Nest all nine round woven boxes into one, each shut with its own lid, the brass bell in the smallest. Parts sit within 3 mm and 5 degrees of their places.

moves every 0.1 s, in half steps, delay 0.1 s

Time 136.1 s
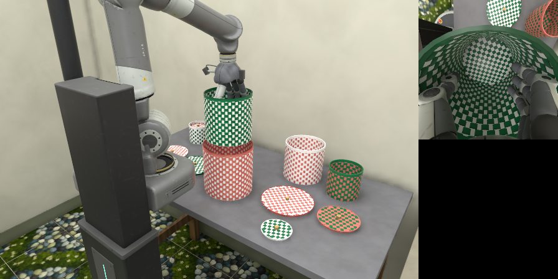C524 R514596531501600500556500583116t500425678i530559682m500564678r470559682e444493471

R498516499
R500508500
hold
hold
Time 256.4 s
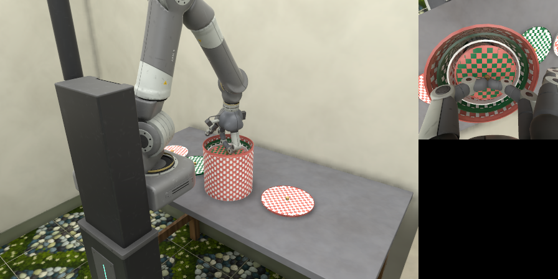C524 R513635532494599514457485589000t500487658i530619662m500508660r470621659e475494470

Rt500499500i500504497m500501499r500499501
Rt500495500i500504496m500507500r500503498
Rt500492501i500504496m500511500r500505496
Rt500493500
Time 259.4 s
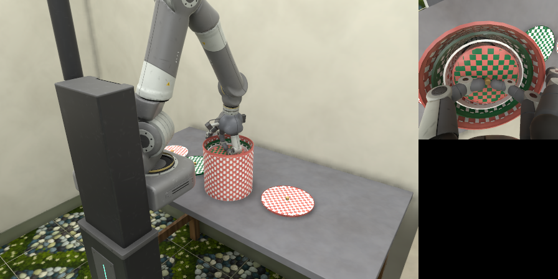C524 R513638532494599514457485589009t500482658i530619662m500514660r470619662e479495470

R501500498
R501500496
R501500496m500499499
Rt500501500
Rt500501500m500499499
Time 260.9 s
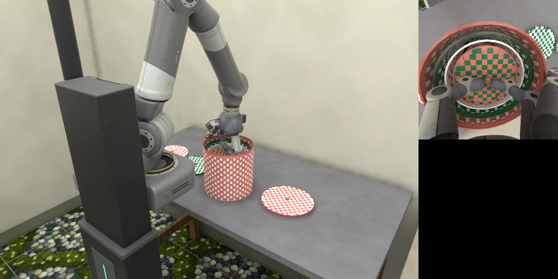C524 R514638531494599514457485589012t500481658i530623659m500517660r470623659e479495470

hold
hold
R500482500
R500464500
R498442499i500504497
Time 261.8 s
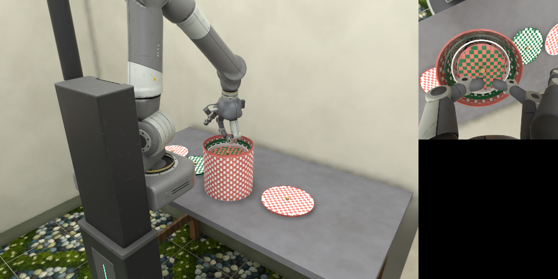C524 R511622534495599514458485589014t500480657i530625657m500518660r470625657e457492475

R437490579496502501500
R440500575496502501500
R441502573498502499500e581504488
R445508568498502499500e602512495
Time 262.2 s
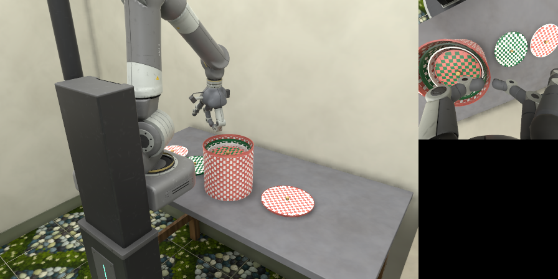C524 R497618552496599509459490591014t500480657i530625657m500518660r470625657e464493474

R450514566e610522512
R450522564500502500500e601528532
R451532562499502497500e593536551
R451542560499502497500e584544565
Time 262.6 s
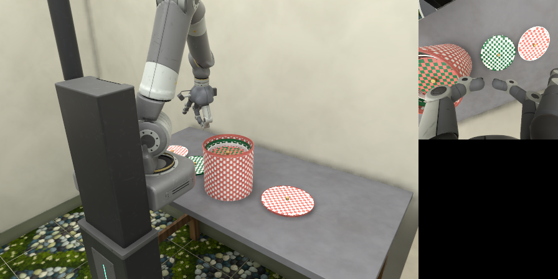C524 R485622566497600508461492592014t500480657i530625657m500518660r470625657e487499482

R451544560498502499500e567546574
R451544560498502499500e540542580
R449546561499502497500e516540587
R445550566499502497500
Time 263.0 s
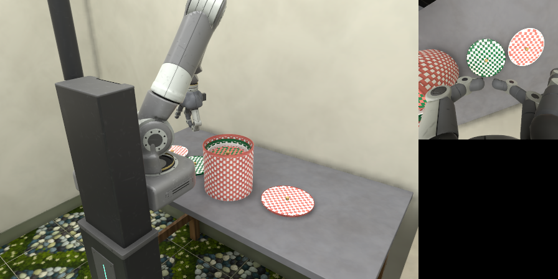C524 R474632580498600505462495592014t500480657i530625657m500518660r470625657e498510501

R445552568498502499500
R445550568498502499500
R445550568501502498500
R444550570501502498500
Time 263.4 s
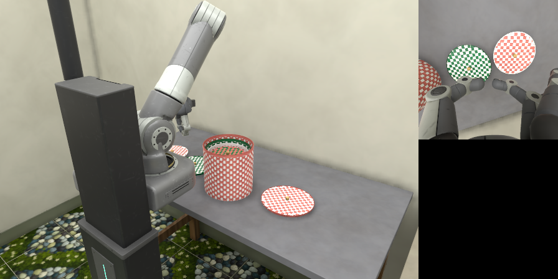C524 R461644596499600502463498593014t500480657i530625657m500518660r470625657e495521522

R448550565499502497500
R454550559498502499500
R465548545500502500500e481550553
R480546531e490542539
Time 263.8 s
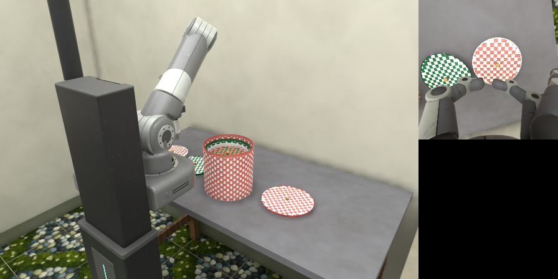C524 R450656609500600499465501594014t500480657i530625657m500518660r470625657e489534539

R491542516e495530523
R498532506e498518512
R499518502e500510506
R502510501
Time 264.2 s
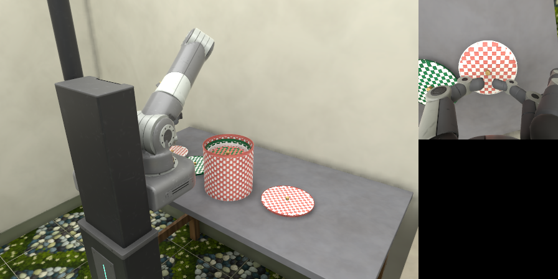C524 R448665613500600499465501594014t500480657i530625657m500518660r470625657e488539543

R502506501
hold
hold
hold
hold
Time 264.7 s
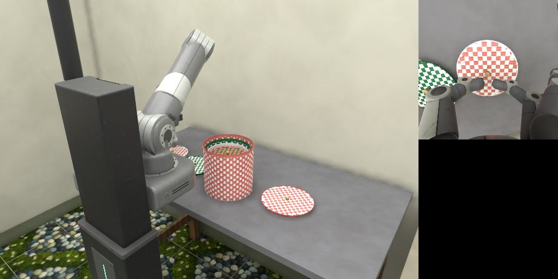C524 R448666613500600500465500594014t500480657i530625657m500518660r470625657e488540543

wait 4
R500512500t500495500m500505500
R501522498
R501526498500502500500
R500522500
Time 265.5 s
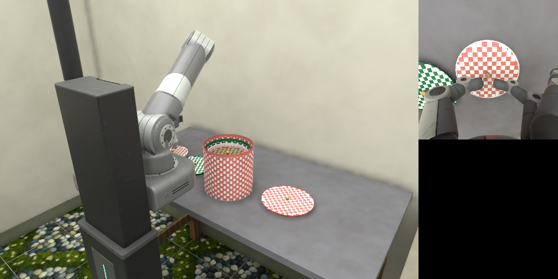C524 R448669613500600500465500594022t500477657i530625657m500522660r470625657e488542544

R500522500
R500522500
R500520500
R500516500
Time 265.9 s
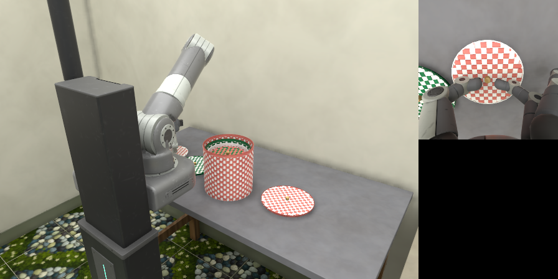C524 R448674613500600500466500594023t500476657i530625657m500523660r470625657e488544546

hold
hold
hold
Rt500505500m500495500
hold
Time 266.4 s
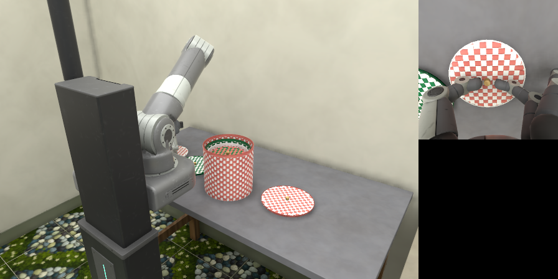C524 R448676613500600500466500594023t500476657i530625657m500522660r470625657e488545546

Rt500505500m500495500
Rt500503500m500495500
R500502500t500503500m500495500
Rt500498500m500495500
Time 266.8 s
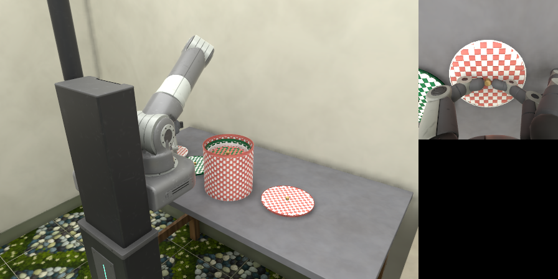C524 R448676613500600500466500594012t500481658i530625657m500516660r470625657e488545546

Rt500499500m500499500
Ri500496503r500497502
Rt500502500i500494505m500499500r500496503
Ri500493506r500494505
Ri500495504r500495504
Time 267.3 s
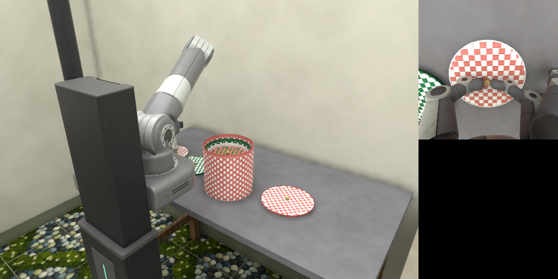C524 R448676613500600500466500594010t500480657i530621660m500514660r470621660e487545546

Ri500496503r500495504
hold
R500494500
R500480500
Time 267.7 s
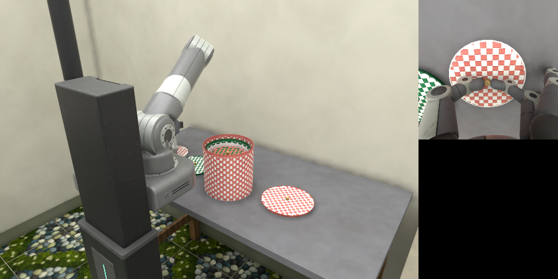C524 R448675613500600500466500594010t500481658i530616664m500514660r470616664e487545546

R501462498
R501444496t500502499i500499501m500497498r500499501
R514434483e515458467
R533430462
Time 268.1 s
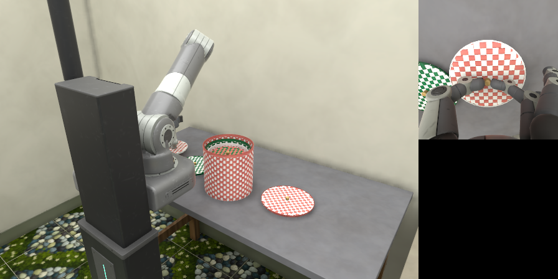C524 R449664611500600500466500594010t500481658i530615664m500514660r470615664e489537541

R547428446500500500500
R549430438
R550432436500500500500
R552432437
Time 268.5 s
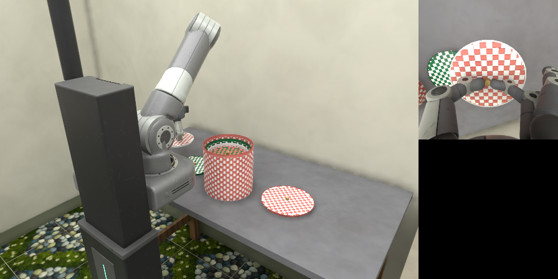C524 R459648598500600502466498594010t500481658i530615665m500514660r470615665e494522524

R552430435e518446411
R552430435499500502500e512450409
R554432437
R552432435
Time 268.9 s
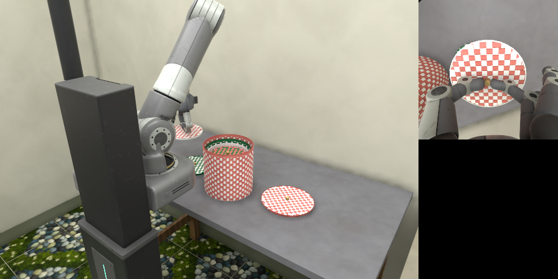C524 R471633584500600503466497594010t500481658i530615665m500514660r470615665e496509503

R553438433e466450409
R555444432e434448416
R558452430e408450427
R559462428499500502500e393458441
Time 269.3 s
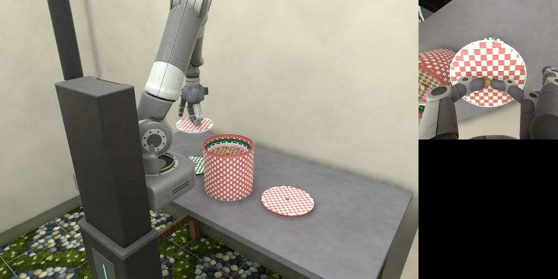C524 R483620568500600503466497594010t500481658i530615665m500514660r470615665e481497483

R562470425e393468455
R565476422
R568484419500502500500
R569490417
